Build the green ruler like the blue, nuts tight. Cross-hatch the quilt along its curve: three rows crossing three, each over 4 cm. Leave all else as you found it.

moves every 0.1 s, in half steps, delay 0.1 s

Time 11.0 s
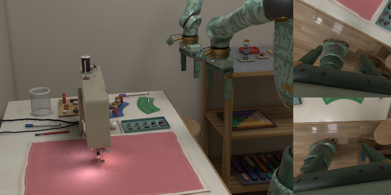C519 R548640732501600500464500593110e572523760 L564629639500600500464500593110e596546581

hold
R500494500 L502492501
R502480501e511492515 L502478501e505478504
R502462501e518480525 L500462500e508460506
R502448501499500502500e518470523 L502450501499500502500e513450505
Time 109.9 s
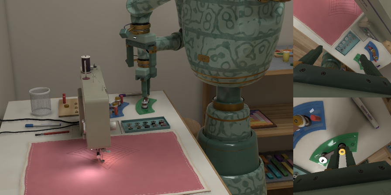C519 R501663732499600499539501592018e550609786 L499610653500600500437500578110e550527611

R502520501501548498500
R502520501501552498500
R502520501501552498500
R502520501501552498500
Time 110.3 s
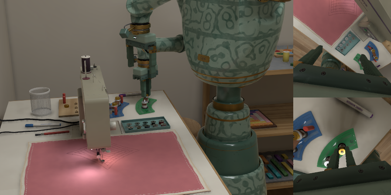C519 R501663732499600500567501574018e556611780 L499610653500600500437500578110e550527611

R502520501501550498500
R502520501501546498500
R504520502501532498500
hold
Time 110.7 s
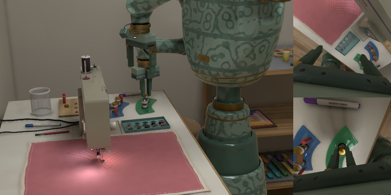C519 R501663732499600500588501548018e562612771 L499610653500600500437500578110e550527611

hold
hold
R502510501
R502500501501500498514e497500501
R502498501
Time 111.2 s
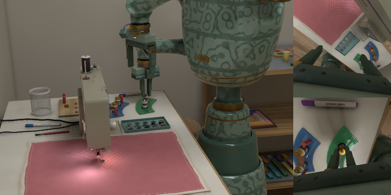C519 R501663732500600500589501545018e563612769 L499611653500600500437500578110e550527611

R501492498
R501476498
R494460498
R466458494
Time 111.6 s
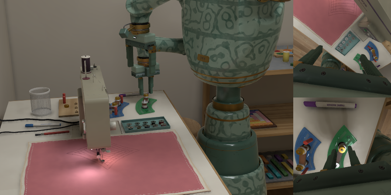C519 R501659732500600500589500545032e564612768 L499610653500600500437500578110e550527611

R432466491500496500500e437528454
R410480486500476500500e402528480
R399490487500452500500e382520506
R397492487500442500500e377510513
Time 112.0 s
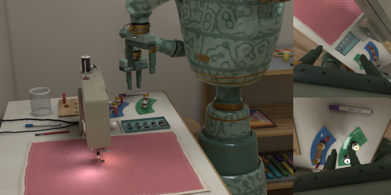C519 R486653730500600500583500556032e552617760 L499610653500600500437500578110e550527611

R397492487500440500500
R398494485500438500500
R398498485499440502500
R398500485499438502500
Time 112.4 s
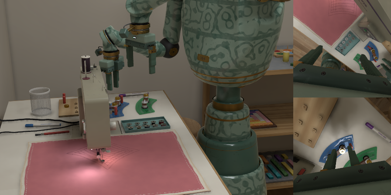C519 R464652727501600500550499586032e527618762 L499610653500600500437500578110e550527611

R400500485497440501500
R398500485497440501500
R398504485497438501500
R398506485499438502500
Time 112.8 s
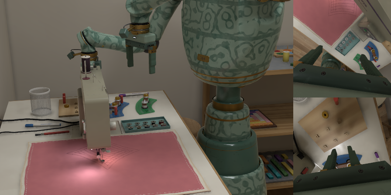C519 R442653723501600500508500600032e505612762 L499610653500600500437500578110e550527611

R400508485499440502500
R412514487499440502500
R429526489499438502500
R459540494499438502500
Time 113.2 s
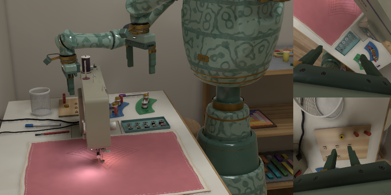C519 R422655721501600500464500593032e487601756 L499611653500600500437500578110e550527611

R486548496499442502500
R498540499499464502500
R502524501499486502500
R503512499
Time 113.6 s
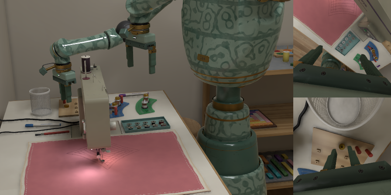C519 R418663720501600500436500577032e482597752 L499611653500600500437500578110e550527611

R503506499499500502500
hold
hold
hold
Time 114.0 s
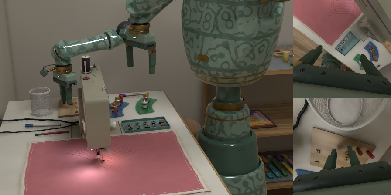C519 R419665720500600500435500576032e482597752 L499611653500600500437500578110e550527611

R502498505500506500500
R505496509500514500500
R505494513500522500500
R506492516500528500500
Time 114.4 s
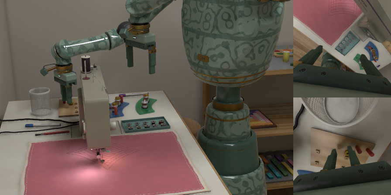C519 R419664721500600500441500580032e483598753 L499611653500600500437500578110e550527611

R508492517500532500500
R508494517500532500500
R507494518500526500500
R507496518500516500500
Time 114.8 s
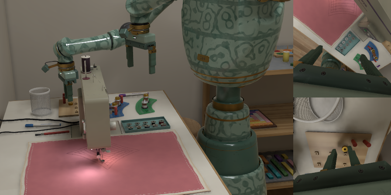C519 R421663725500600500460500592032e485600756 L499611653500600500437500578110e550527611

R506504511500508500500
R503508503
R503508499
R501504498
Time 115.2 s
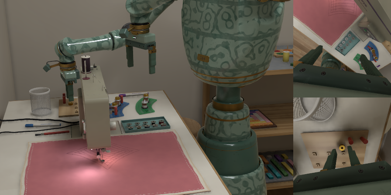C519 R421664727500600500465500594032e486600758 L499611653500600500437500578110e550527611

hold
hold
R502508501
R502518501
